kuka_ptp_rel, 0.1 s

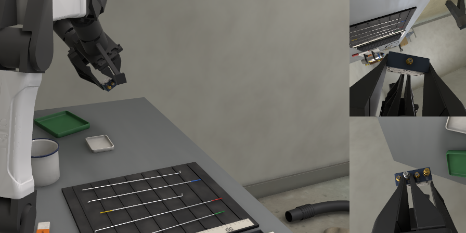R joints 54 18 78 44 92 -49, 375 71 181, 41 50 -76, -86 -8 -51, 7. L joints 15 -18 129 19 47 -66, 376 126 159, 37 -81 -47, 85 9 52, 54. Camera 40 -922 536, 41 82 -40, 90 -43 5

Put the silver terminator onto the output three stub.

R: PTP_REL {A1 -0.14, A2 -0.96, A3 1.30, A4 -0.84, A5 -0.63, A6 -0.36}
R: GRIP(4.3)
L: PTP_REL {A1 0.01, A2 0.00, A3 0.00, A4 0.00, A5 -0.48, A6 -0.01}
L: GRIP(44.4)
